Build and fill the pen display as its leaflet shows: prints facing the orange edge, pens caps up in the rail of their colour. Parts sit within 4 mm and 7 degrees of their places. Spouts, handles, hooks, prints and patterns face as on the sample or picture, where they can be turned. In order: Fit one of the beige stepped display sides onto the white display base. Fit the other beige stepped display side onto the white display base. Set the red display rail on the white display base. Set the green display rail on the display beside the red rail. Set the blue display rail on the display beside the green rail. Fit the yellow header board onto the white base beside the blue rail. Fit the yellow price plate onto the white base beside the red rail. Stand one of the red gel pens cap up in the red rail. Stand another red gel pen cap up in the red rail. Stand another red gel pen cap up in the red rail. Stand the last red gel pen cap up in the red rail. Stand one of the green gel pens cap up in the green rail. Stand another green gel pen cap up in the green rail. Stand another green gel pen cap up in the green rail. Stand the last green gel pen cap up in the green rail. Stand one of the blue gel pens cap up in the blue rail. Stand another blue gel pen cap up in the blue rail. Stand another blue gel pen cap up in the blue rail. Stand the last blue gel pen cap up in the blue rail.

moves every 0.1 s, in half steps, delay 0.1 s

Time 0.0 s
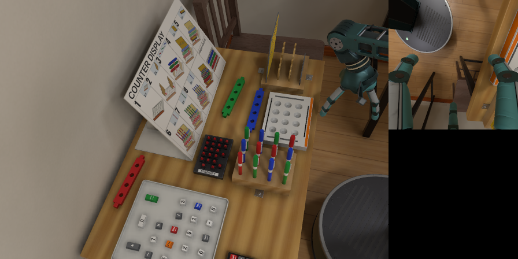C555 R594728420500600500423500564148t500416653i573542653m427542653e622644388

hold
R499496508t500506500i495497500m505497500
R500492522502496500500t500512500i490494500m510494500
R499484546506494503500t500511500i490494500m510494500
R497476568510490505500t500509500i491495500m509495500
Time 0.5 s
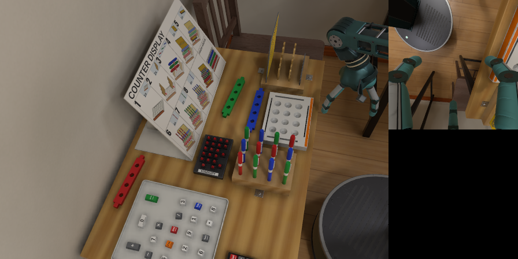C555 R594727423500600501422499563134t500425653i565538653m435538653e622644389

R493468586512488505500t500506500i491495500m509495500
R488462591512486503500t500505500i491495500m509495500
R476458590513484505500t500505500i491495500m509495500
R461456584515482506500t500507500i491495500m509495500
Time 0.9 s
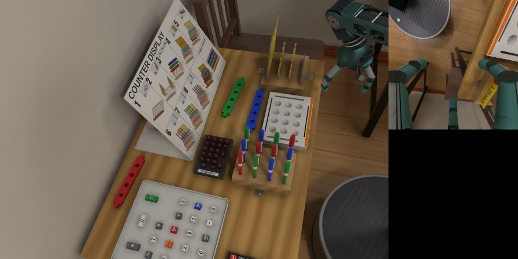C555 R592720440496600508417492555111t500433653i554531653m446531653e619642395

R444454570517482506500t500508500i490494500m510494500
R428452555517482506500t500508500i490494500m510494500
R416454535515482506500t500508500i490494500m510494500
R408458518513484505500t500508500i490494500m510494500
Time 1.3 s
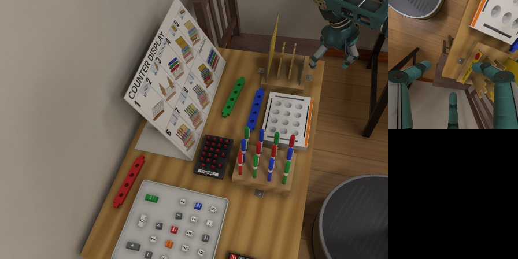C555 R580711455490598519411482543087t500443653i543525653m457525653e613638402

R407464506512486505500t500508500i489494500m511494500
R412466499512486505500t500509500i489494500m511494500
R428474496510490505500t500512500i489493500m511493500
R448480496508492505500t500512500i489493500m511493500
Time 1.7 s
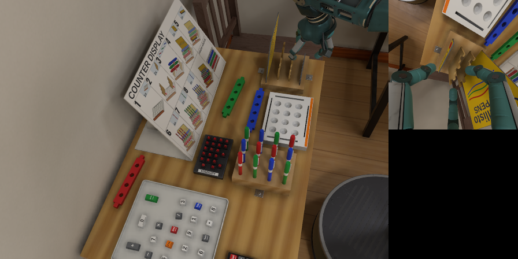C555 R561703456484595526408476531061t500454653i530517653m470517653e604634404

R470490497t500513499i489493499m511493499
R488496499t500513499i494497499m506497499
Rt500513500i495497500m505497500
Rt500512500
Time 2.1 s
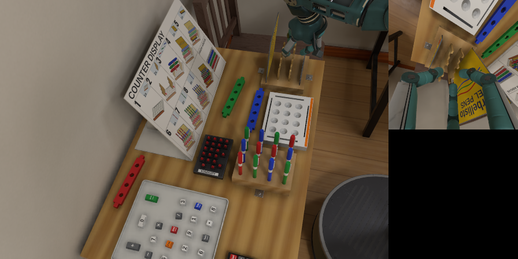C555 R555701456482594528408474529033t500470652i519511652m481511652e600632404

Rt500503498i493496497m507496497
Rt500500499i499500500m501500500
R500506500t500502500i497498499m503498499e500506500
R500520500t500512497i488493494m512493494e500520500
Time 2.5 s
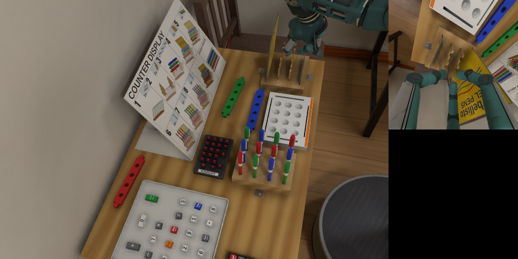C555 R555701456482594527408474529022t500477651i515509652m485509652e600632404

R500534500t500521491i477487485m523487485e500536500
R500540500t500499501i505503502m495503502e500542500
R500532500e500536500
R500516500e500518500
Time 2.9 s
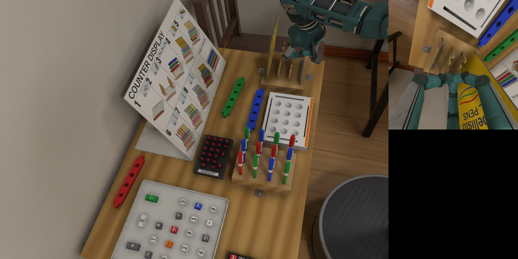C555 R556708456482594527408474529006t500486649i509505649m491505649e600638404

hold
hold
hold
hold
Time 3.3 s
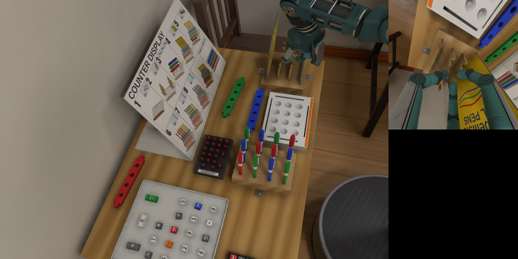C555 R556709456482594527408474529022t500480652i517510652m483510652e600640404

R500512500
R502522502
R503528508
R504528515
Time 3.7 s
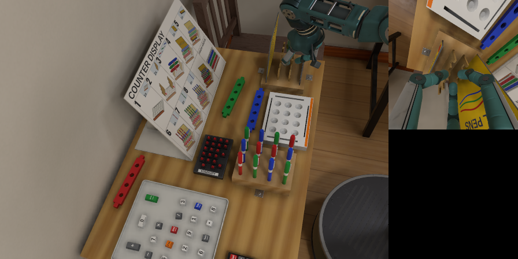C555 R556712456482594527408474529022t500480652i517510652m483510652e600640404

R506528519
R508528521
R506526521500500498500
R504522517
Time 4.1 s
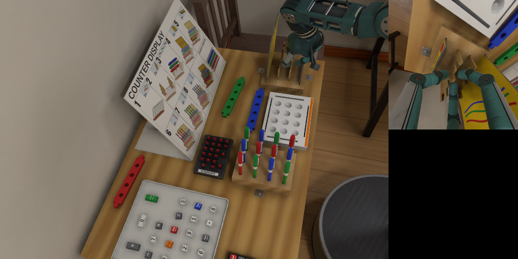C555 R557718460482594527408474529022t500480652i517510652m483510652e598638407

R501514508
R502506502
hold
hold
R498498500t500504500i496498500m504498500
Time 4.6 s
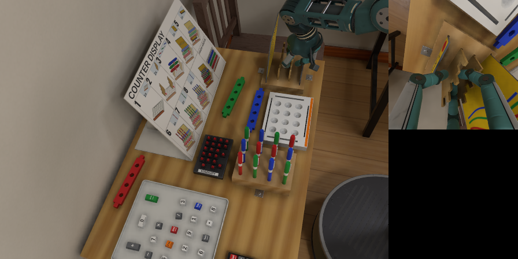C555 R558721462483595527408475529022t500480652i517510652m483510652e596635411

R496500500
R496500500t500504500i496497500m504497500
R498500500t500504500i496497500m504497500
Rt500504500i496497500m504497500
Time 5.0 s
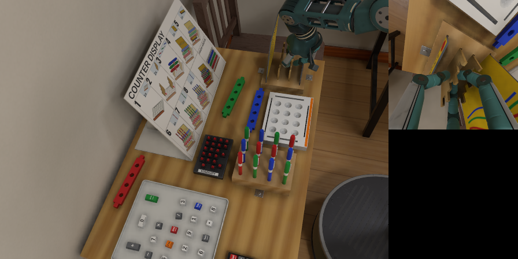C555 R557721462483595527408475529014t500485652i513507653m487507653e595634411

Rt500504500i495497500m505497500
Rt500499500i495497500m505497500
R500498500i499500500m506497499
R500490500t500502499i498499499m503498498
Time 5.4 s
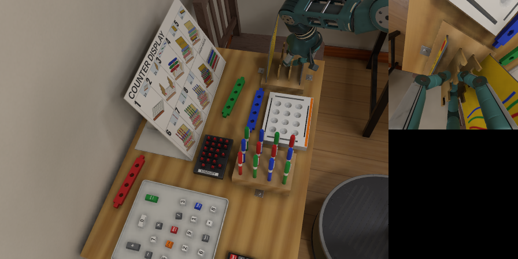C555 R557720462483595527408475529007t500485653i508505653m491505654e595634411

R500480500t500509497i492495495m509495495
R500466500500498502500t500515494i485491490m515492490
R500456500t500517491i481489487m519489486
R500458500i483490488
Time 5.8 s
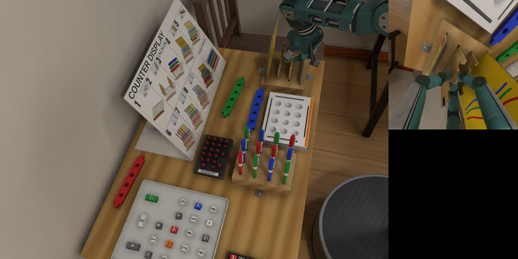C555 R557715462482595527407474528002t500486653i506503652m493504652e597636409

R500470500t500516491i483490488
R500486500m517490488
hold
hold
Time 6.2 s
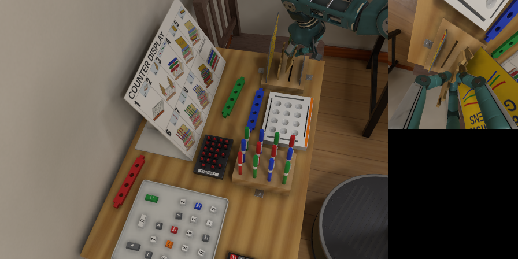C555 R557710462482594527408474528001t500487653i505503651m494503652e599638408

R501500488500492498500t500519490i480489485m520488485
R503500474502484496500t500523486i475486480m525485479
R505500454503472494500t500524486i475485479m526485478
R505500438505464492500
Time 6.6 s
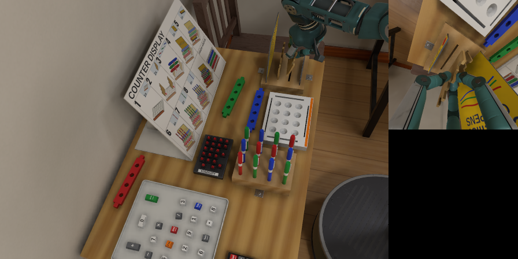C555 R557710457481595526404476517000t500487652i505503651m494503651e601641403

R506500426505456490500
R504500422505452490500
R502500422505452490500
R498500423505452490500
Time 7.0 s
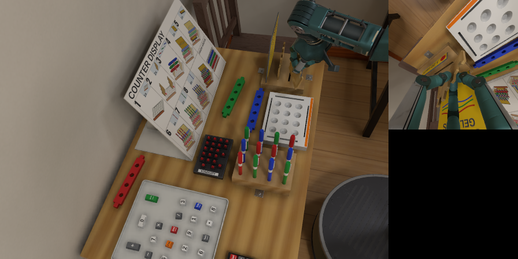C555 R558710441479595523403483485000t500488652i505503651m494503651e609648391

R494500425503450490500
R488502424503450490500
R484502424505452490500
R482500426505452490500
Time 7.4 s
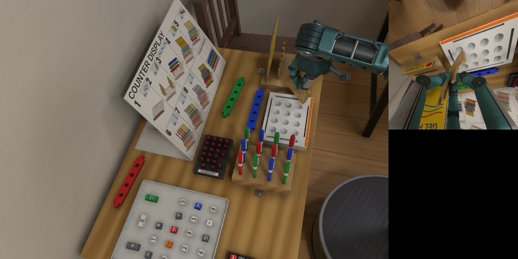C555 R556710427479596519411489455000t500488652i505503651m494503651e613650384

R478500427505450490500
R473500429503450490500
R469502428503452490500
R465500430503452490500
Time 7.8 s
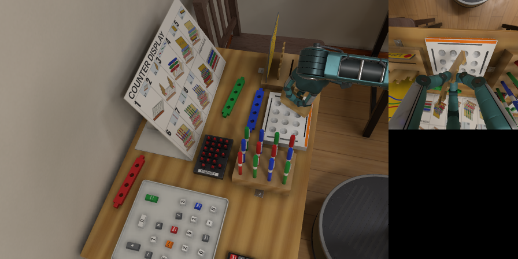C555 R551710412480597515432497427000t500488652i505503651m494503651e615652378

R463500432505452490500
R461500433505454492500
R466502444503460492500
R473504455501468494500
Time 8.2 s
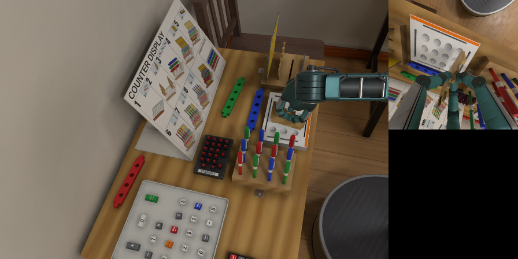C555 R542710397483598512463504407000t500488652i505503651m494503651e612651374

R483516474500480496500
R493524487500490500500
R498518498
R500506500
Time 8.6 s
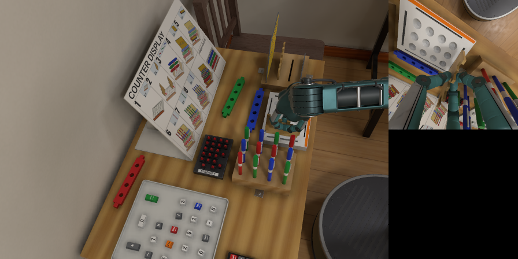C555 R540714393483598510472505404000t500488652i505503651m494503651e610650373

hold
hold
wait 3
R502508498498502496500
R502512496497506494500
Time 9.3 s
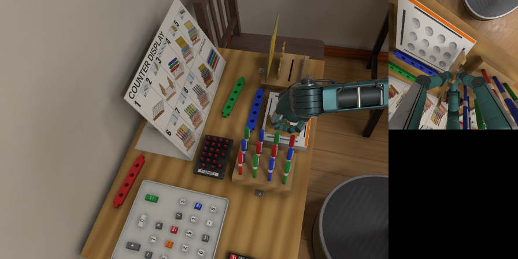C555 R540714393483598510472505404000t500488652i505503651m494503651e610650373

R502510498
R500504500498502498500
hold
hold
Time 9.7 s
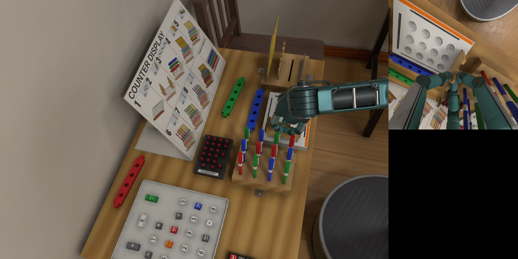C555 R540716393486599509470504405000t500488652i505503651m494503651e608650373

hold
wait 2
R500504500
R500508500
R500508500
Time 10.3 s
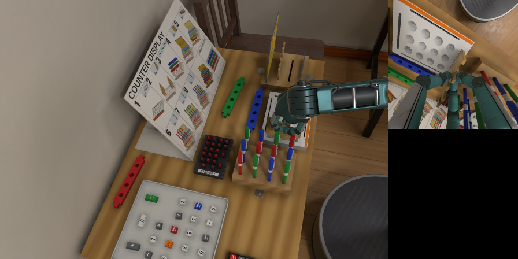C555 R540716393486599509470504405000t500488652i505503651m494503651e608650373

R500508500
R500510500
R500510498
R502508498
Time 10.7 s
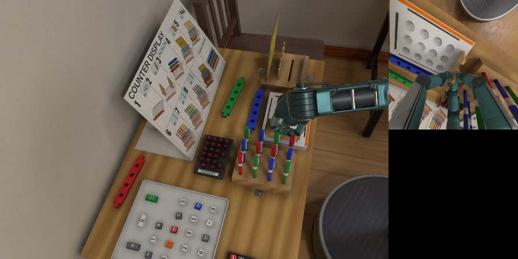C555 R540718393486599509470504405000t500488652i505503651m494503651e608649373

R502506500
hold
hold
hold
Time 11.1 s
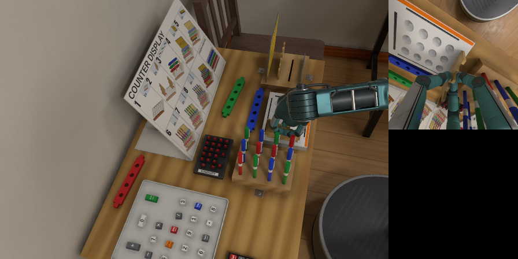C555 R540718393486599509470504405000t500488652i505503651m494503651e608649373

R500512500
R500518500
R500522500
R502524500498500498500
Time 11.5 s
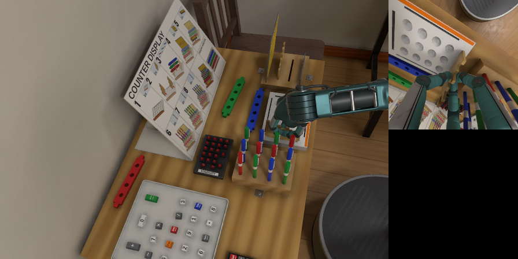C555 R540720393486599509470504405000t500488652i505503651m494503651e607649373

R502520500
hold
R502508500
R502504500
hold
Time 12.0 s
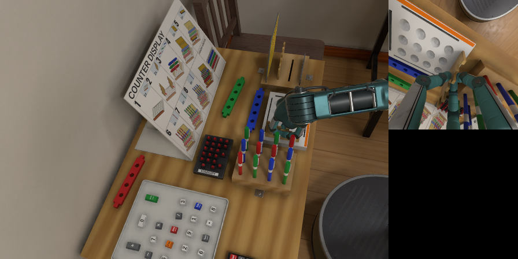C555 R540721393486599509470504405000t500488652i505503651m494503651e606649373

hold
Rt500518490i480489485m520488485
R502504500t500506497i493496496m507496496
Rt500499500i501500500m499500500
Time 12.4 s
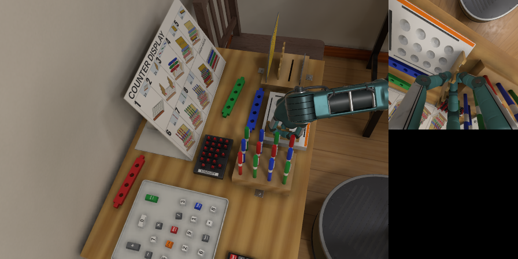C555 R540721393487599508469504405000t500487652i505503651m494503651e607649373

R502502500t500499500
R502490500t500499500i501501500m499501500
R502474500t500499499i502501499m499501499
R500454500t500495499i506504499m494503499
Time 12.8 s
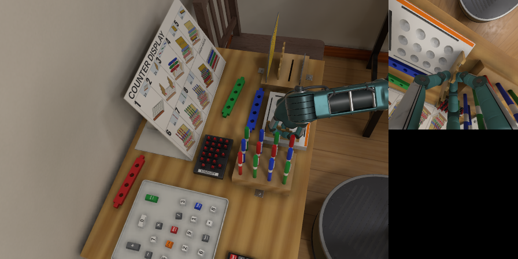C555 R540720393487599508470504405006t500484653i507504651m492505652e607649373

R502442502t500493499i510506500m491505500
R513444507t500496500i508505501
R528454517500498500500t500500501i505503501m495503501
R549460531500496500500t500502500i502501501m498501501
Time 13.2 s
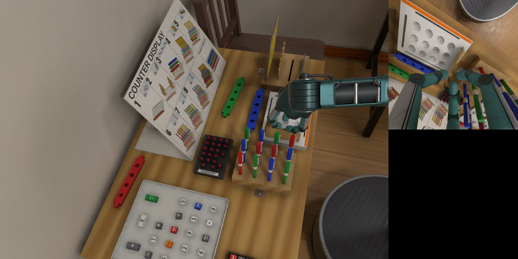C555 R541710393487599508470504405021t500479652i515509651m485509651e610650373

R564460545500496500500t500501500
R575460550500496500500
R579460553500494500500
R579458553502494498500
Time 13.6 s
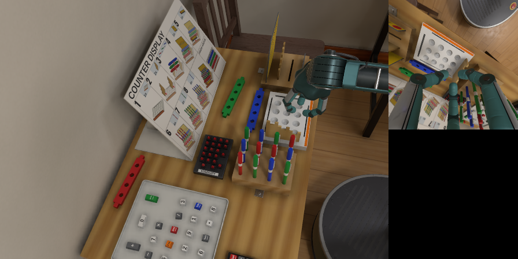C555 R554701401486599507472503404023t500480652i517510652m483510652e622653375

R577458552502496498500
R571462548500496500500
R566466543500496500500
R551472534
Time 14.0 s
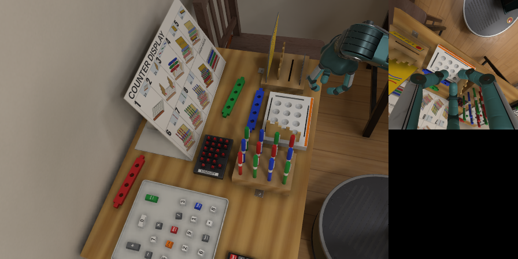C555 R570693411486599507476503403023t500480652i517510652m483510652e635654374

R532482523502498498500
R515492512
hold
R500500500500500500500
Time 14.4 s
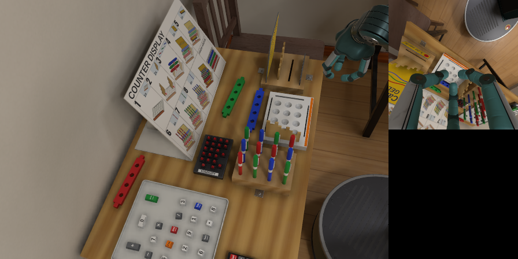C555 R578689417486599507478504403023t500480652i517510652m483510652e639654373

hold
hold
hold
B502500504
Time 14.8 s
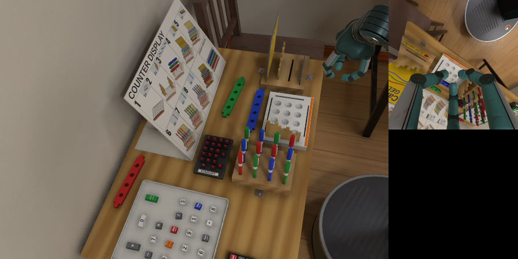C555 R578689417486599507478504403023t500480652i517510652m483510652e640654373

B505500512
B509500522
B513500531
B517501539
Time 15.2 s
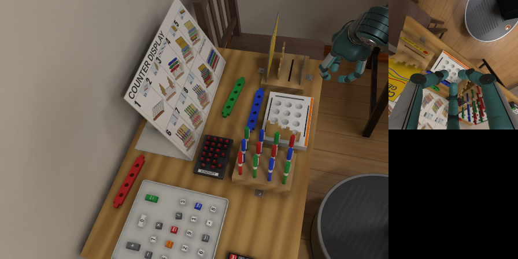C555 R572689415486599506483504402023t500480652i517510652m483510652e636654374

R496500500 B520501547
B523501554
B526501560
B529502567
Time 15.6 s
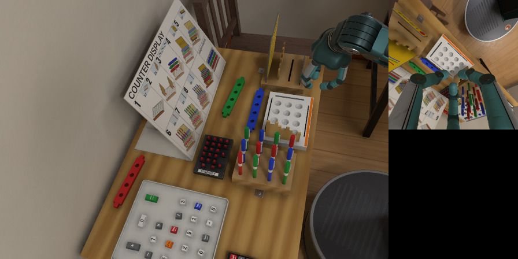C555 R560689409485599505496504400023t500480652i517510652m483510652e630654376

B532502573
R498502500 B534502577
B535503580
B536503584
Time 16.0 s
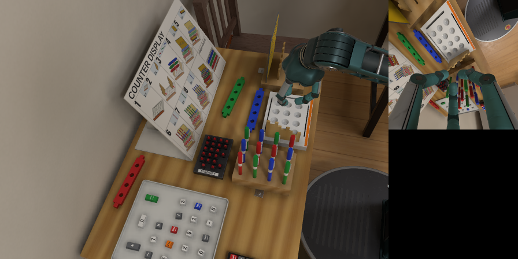C555 R538689394485599501520504402023t500480652i517510652m483510652e613654379

B537503586
B538503586
R500500498 B537503587
B537503585
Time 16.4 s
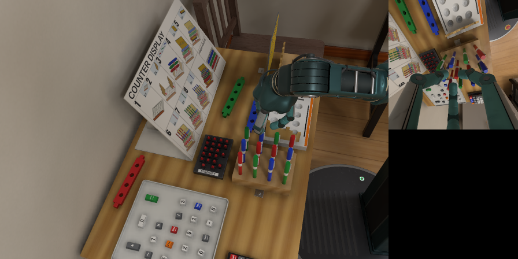C555 R521689373485599497544504410023t500480652i517510652m483510652e596654377

B536503583
B536503581
B534503577
B532503573
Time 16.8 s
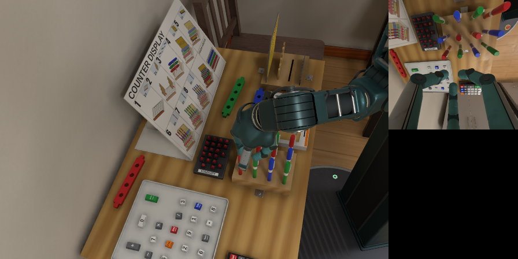C555 R510689352486599494561504421023t500480652i517510652m483510652e585654373

B529502566
B526502560
B524502554
B521502548
